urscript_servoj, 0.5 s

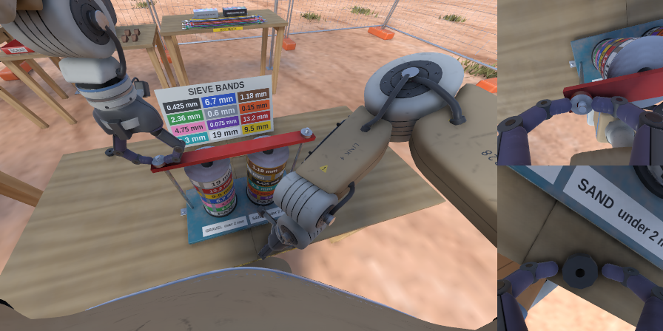R joints 97 -8 -124 126 -58 -23 -98, 220 -74 2, 10 9 -99, 72 -69 1, 50, tips 0 -34 132, 0 33 132. L joints 140 27 -111 122 -69 38 -80, 310 196 266, -1 0 -100, 10 -100 0, 21, tips 0 21 130, 0 -17 131. Torso joints 471. Base. Camera 97 2 548, 60 1 -80, 2 -100 0
servoj([1.6979, -0.1404, -2.1570, 2.2067, -1.0104, -0.3973, -1.7082]) # right
rq_move(154) # right
set_thumb([0.000, -0.034, 0.132]) # right
set_index([0.000, 0.033, 0.132]) # right
servoj([2.4499, 0.4636, -1.9381, 2.1274, -1.1990, 0.6679, -1.3958]) # left
rq_move(212) # left
set_thumb([0.000, 0.021, 0.130]) # left
set_index([0.000, -0.017, 0.131]) # left
set_torso([0.471])
set_base([0.000, 0.000, 0.0000])

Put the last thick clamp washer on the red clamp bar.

servoj([1.6962, -0.1391, -2.1583, 2.2064, -1.0111, -0.3981, -1.7010]) # right
rq_move(173) # right
set_thumb([0.000, -0.029, 0.131]) # right
set_index([0.000, 0.028, 0.131]) # right
servoj([2.4497, 0.4657, -1.9381, 2.1296, -1.1989, 0.6667, -1.3952]) # left
rq_move(208) # left
set_thumb([0.000, 0.023, 0.130]) # left
set_index([0.000, -0.019, 0.131]) # left
